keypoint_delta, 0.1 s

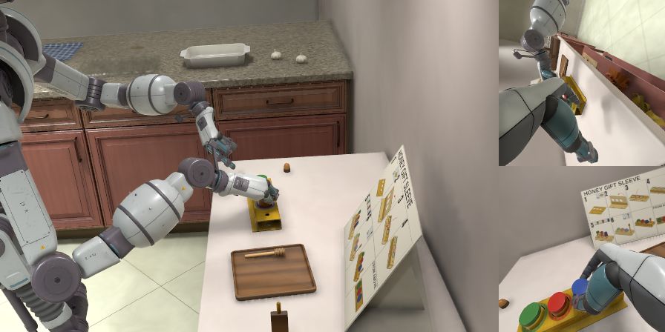R -13 885 1540, 33 71 63, 89 0 -46, 22, tips 22 26 153, 23 83 155, 9 55 78. L -118 875 1808, 67 74 5, 2 -8 100, 74, tips 21 6 153, 22 -122 154, 9 -54 93. Camera 1815, -3 45 89, 100 7 0

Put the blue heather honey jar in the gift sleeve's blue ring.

R499506501514500493487500507t502523495i503477494m500500500 L500500500500500495500500504t500499500m500500500
